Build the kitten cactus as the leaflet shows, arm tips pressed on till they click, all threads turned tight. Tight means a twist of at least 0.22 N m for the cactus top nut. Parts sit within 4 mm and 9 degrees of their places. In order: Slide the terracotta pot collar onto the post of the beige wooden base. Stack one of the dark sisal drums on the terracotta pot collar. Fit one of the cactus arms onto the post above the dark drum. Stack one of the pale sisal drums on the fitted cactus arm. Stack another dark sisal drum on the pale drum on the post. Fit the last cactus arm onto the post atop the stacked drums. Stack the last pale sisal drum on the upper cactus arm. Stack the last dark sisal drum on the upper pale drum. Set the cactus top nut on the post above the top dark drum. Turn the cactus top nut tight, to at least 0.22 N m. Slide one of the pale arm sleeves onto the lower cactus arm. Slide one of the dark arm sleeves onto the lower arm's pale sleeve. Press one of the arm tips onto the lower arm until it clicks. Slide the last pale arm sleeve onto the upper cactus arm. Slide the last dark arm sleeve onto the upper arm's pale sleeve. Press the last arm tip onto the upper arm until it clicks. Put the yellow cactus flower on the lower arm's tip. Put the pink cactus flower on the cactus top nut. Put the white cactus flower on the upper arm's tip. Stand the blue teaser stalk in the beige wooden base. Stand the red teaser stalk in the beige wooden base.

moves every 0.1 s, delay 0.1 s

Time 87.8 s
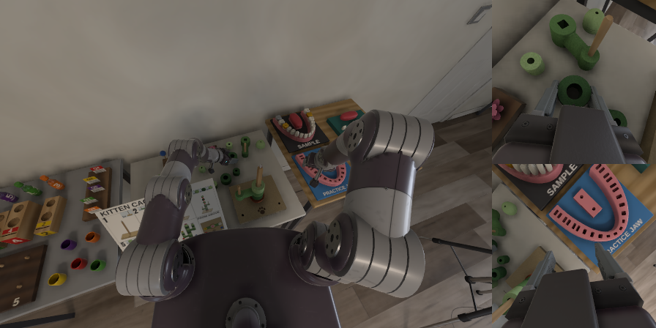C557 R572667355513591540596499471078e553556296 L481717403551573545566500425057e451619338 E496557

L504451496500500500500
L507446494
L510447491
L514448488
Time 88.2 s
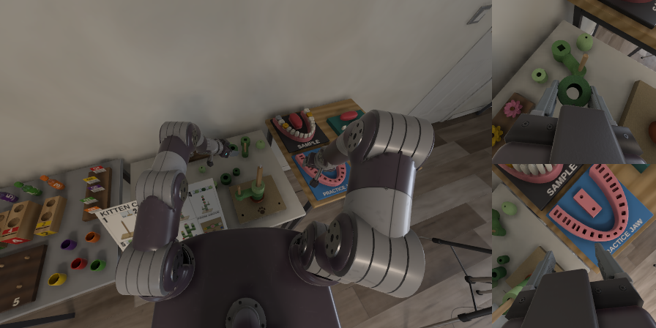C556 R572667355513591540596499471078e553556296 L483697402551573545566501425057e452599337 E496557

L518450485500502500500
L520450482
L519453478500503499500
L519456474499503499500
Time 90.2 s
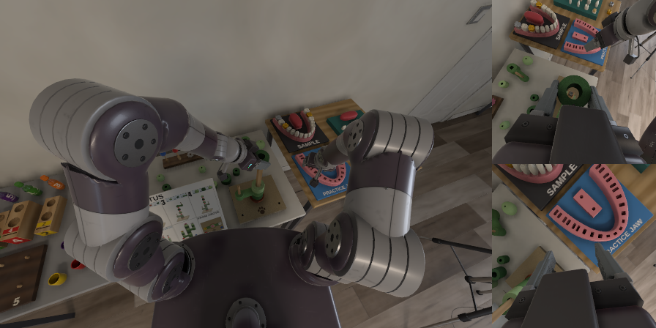C556 R572667356513591540596499471078e553556296 L513635342559573533549500413057e461537285 E496557

hold
hold
hold
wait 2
L500505501501500499500
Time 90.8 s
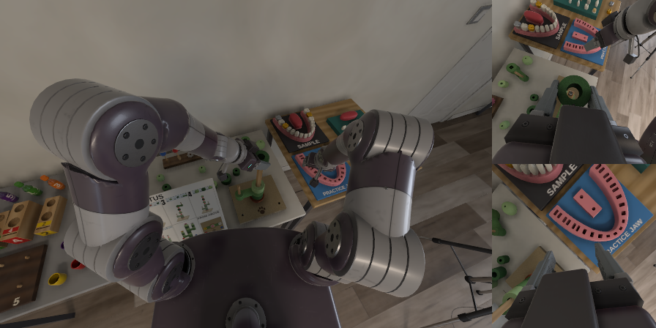C556 R572667356513591540596499471078e553556296 L513635342559574533549500413057e461537285 E496557

L501511502
L501514501
L500515500501500500500
L499516499e507508513
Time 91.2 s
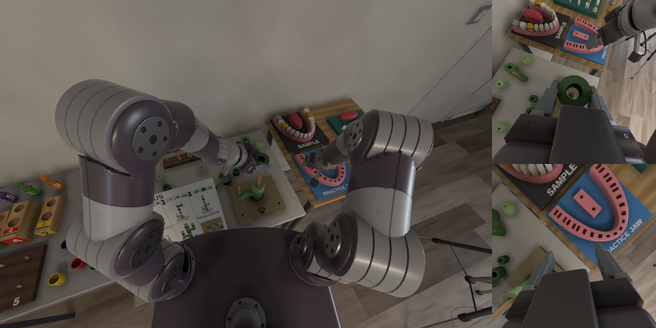C556 R572667356513591540596499471078e553556296 L514640343560573534549500413057e463539288 E496557

L499518499e508510515
L499528499e510516522
L499537499
L499543500
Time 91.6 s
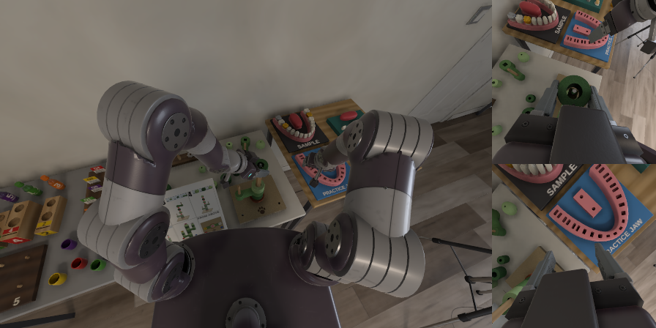C556 R572667356513591540596499471078e553556296 L514651343560573534549501413057e466544296 E496557

L499547499
L499546499
L499541499
L499529499
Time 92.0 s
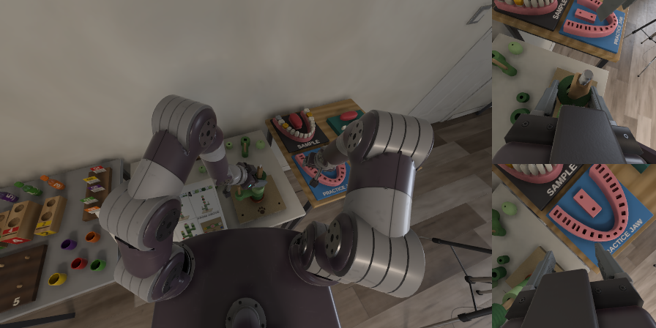C556 R572667356513591540596499471078e553556296 L514671343560573534549501413057e472559309 E496557

L499517499
L499507498
hold
L500499499
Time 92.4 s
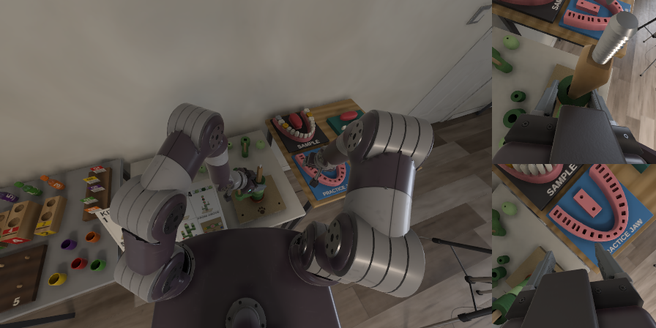C556 R572667356513591540596499471078e553556296 L514678343560572534549501413057e475567314 E496557

L500499499
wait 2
L499500499
L499502499
L499504499
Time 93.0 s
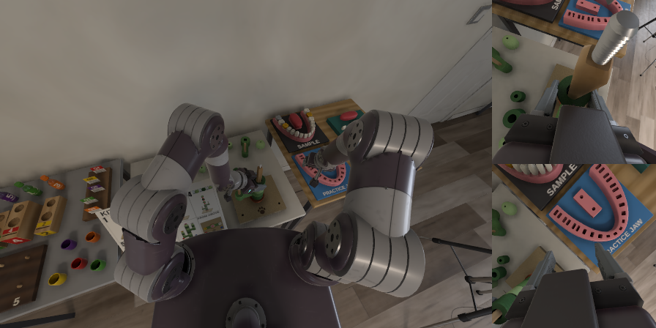C556 R572667356513591540596499471078e553556296 L514678343560573534549501413057e475567314 E496557

L499505499
L500505499
L499499499
hold
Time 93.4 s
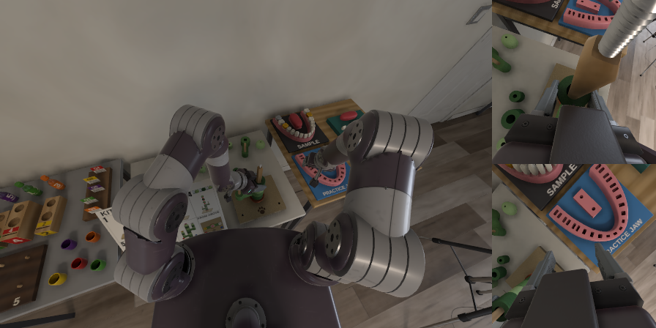C556 R572667356513591540596499471078e553556297 L514680343560572534549501413057e475569315 E496557

hold
hold
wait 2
L499499499500500500521
hold
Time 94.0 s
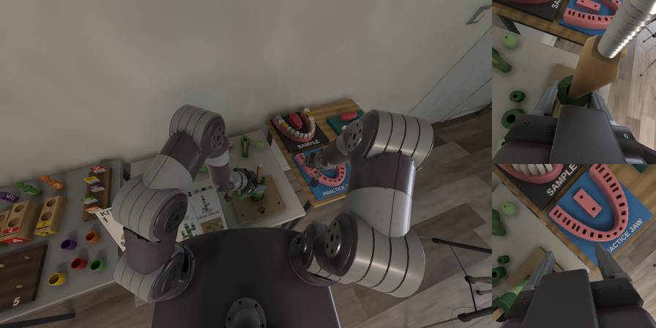C556 R572667356513591540596499471078e553556296 L514680343560572534549501413057e475569315 E496557

hold
hold
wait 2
R499487499 L492491494
R499475499 L484482491
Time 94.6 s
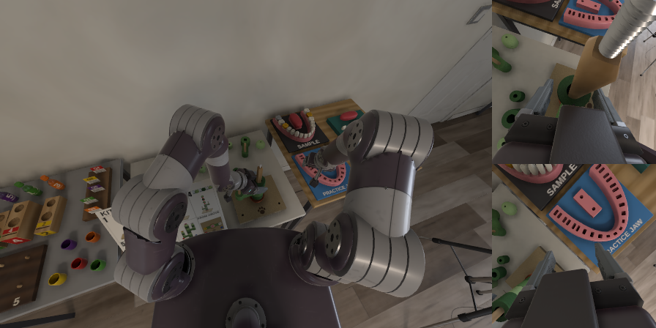C556 R572667356513591540596499471078e553556296 L514680343560573534549501413078e475569315 E496557

R499471498 L480480493500497500500
R499470499 L478481496500495501500
R500470500 L477483498499495501500
R500472500 L474485502499492501500
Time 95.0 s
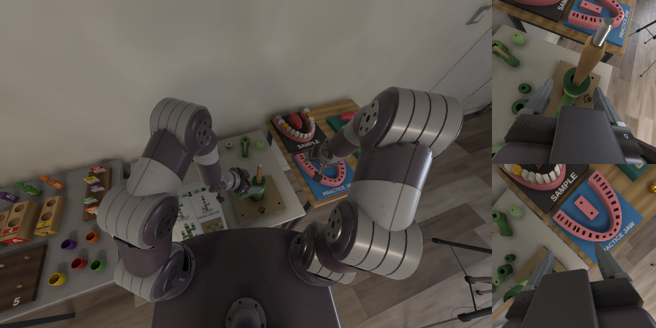C556 R572656356513591540596499471078e553545296 L506672341558573536552501415078e469561311 E496557

R500476499 L470487509498488502500
R500481498 L467488513498485503500
R500489498 L464489516498483503500
L461489517497482503500
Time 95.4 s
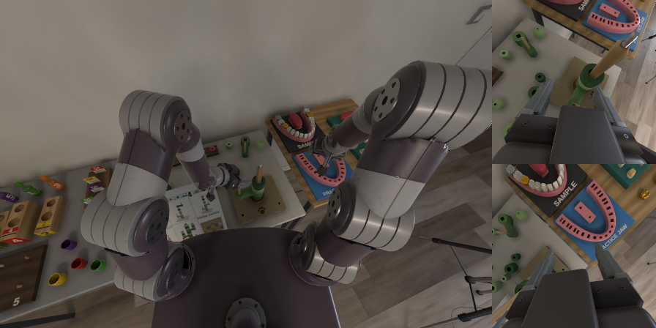C556 R572645356513591540596499471078e552536293 L494666344550575543565501424078e462554307 E496557

L460489518497481503500
L459489517497481503500
L458489514496481502500
L457489511496481502500
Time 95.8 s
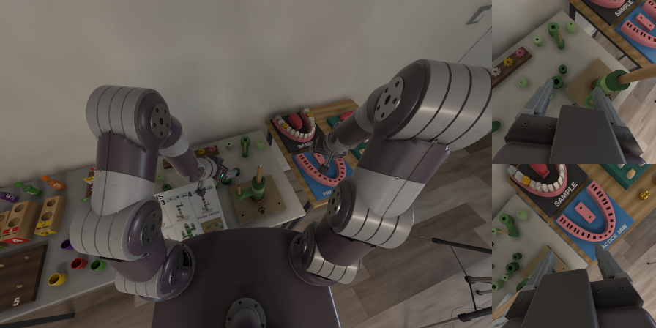C556 R572645356513591540596499471078e552536293 L477662352534579551583500444078e455549303 E496557

L456489508496481502500
L457489506497481502500
L457488503496481502500
L457488500496481502500
